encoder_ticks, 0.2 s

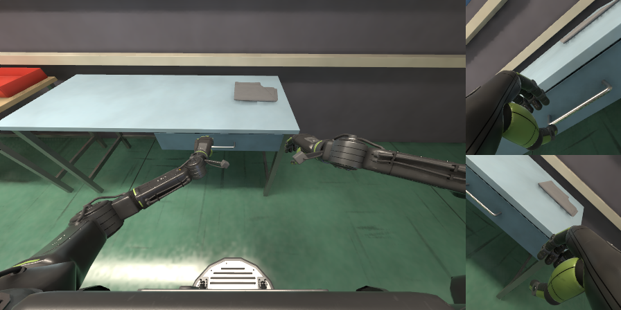R joints 87 68 -100 127 35 -51 70, 481 -216 940, 21 9 -97, 96 19 23, 33, tips 15 23 124, 21 71 125, 4 71 125, -13 71 121, -28 73 109. L joints 41 28 -63 90 -19 -52 76, 623 109 830, 56 -1 -83, -83 4 -56, 32, tips 15 -23 124, 21 -70 125, 4 -70 125, -12 -71 121, -28 -72 109. Torso joints 411. Base. Head 0 49. Camera 101 -1 1378, 66 0 -75, 0 -100 0
3038,2819,907,3490,2451,1471,2842,33,15,23,124,21,71,125,4,71,125,-13,71,121,-28,73,109,2510,2367,1326,3070,1830,1457,2916,32,15,-23,124,21,-70,125,4,-70,125,-12,-71,121,-28,-72,109,411,0,0,2048,2049,2602

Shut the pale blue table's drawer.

3039,2819,907,3490,2451,1470,2842,33,15,23,124,21,71,125,4,72,125,-12,70,121,-28,73,109,2507,2437,1332,3178,1917,1421,2866,32,15,-23,124,21,-70,125,4,-71,125,-12,-70,121,-28,-72,109,411,0,0,2048,2050,2602
